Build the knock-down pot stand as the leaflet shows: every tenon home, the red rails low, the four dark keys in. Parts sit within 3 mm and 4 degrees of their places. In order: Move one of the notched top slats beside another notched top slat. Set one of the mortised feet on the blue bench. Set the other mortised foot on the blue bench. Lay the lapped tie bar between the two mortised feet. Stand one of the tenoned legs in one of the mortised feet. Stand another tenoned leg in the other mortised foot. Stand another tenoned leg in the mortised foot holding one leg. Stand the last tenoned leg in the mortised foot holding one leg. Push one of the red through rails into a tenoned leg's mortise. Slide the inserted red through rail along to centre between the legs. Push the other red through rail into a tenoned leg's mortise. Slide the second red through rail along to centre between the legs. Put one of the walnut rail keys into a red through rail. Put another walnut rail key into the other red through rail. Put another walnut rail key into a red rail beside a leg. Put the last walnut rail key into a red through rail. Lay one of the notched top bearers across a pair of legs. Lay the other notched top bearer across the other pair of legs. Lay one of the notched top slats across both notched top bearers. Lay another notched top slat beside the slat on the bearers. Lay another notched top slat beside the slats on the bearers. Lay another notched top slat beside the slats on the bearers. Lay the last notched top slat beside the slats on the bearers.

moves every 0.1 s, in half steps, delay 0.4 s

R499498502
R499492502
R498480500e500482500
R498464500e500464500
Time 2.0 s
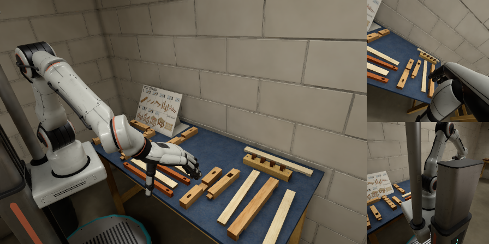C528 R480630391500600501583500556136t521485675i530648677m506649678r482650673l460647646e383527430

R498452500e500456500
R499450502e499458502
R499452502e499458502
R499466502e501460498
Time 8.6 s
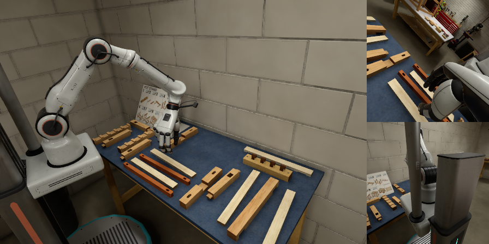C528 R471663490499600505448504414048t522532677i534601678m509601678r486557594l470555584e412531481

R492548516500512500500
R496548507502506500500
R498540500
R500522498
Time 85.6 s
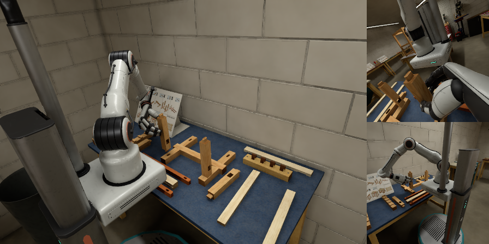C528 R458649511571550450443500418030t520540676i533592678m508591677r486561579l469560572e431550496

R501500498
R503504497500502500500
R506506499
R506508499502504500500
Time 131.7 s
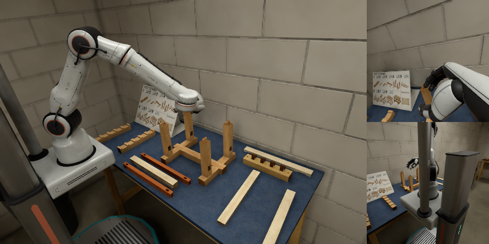C528 R488619515453566558573493568048t522532676i534601678m509602678r486557594l470555585e416520453

hold
hold
R490522484494502493500
R484548465489504486500
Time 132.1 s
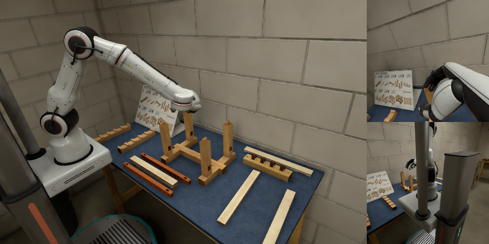C528 R485619517452566558573493568048t522532676i534601678m509602678r486557594l470555585e412520456

R476562452486504483500
R476566448483504481500
R474570449481504480500
R472570449481502480500
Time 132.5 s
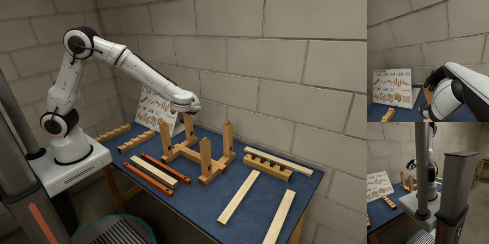C528 R485623514455569556573493568048t522532676i534601678m509602678r486557594l470555585e411520455

R471570447479500480500
R471572447475500481500
R468570450474498484500
R466568451474496486500
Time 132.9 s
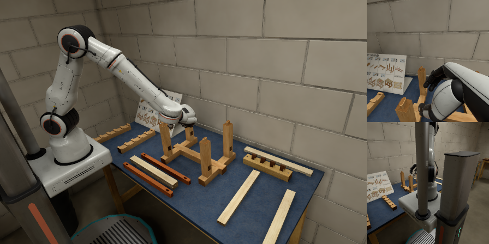C528 R480639503467581549574490566048t522532676i534601678m509602678r486557594l470555585e408518453

R469564454474494488500
R470562458475492489500
R475558463480494492500
R479554470483494496500
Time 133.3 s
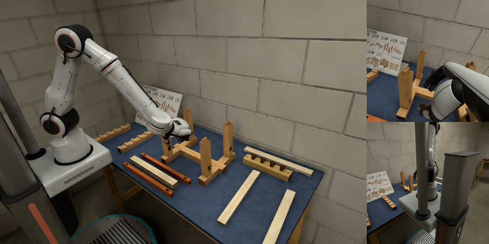C528 R474655491479591534573492568048t522532676i534601678m509602678r486557594l470555585e407518451

R485552481487496497500
R492548492493498497500
R495544497
R500536500
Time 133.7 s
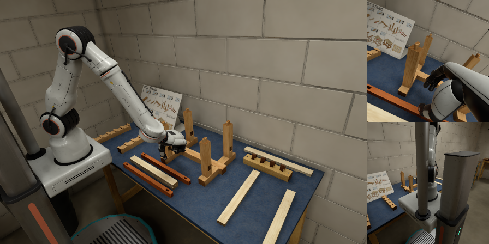C528 R469669481484597519569497572048t522532676i534601678m509602678r486557594l470555585e409519449

R500518500
R498504500
hold
hold
